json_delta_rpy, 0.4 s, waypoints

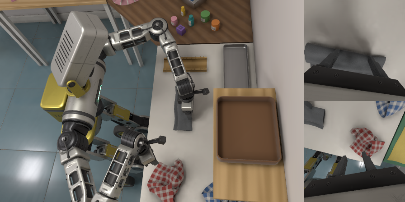R 336 -221 162, 17 -1 -99, 48 -87 9, 45. L 468 61 28, 7 0 -100, -1 -100 0, 88. Base. Camera 549 -502 1222, -20 44 -88, 98 10 -17

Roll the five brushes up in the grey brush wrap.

{"right": {"position": {"x": -0.1, "y": 0.0, "z": 0.2}, "rotation": {"roll": -0.1, "pitch": 0.1, "yaw": 0.1}}, "left": {"position": {"x": -20.6, "y": -0.6, "z": 15.8}}}
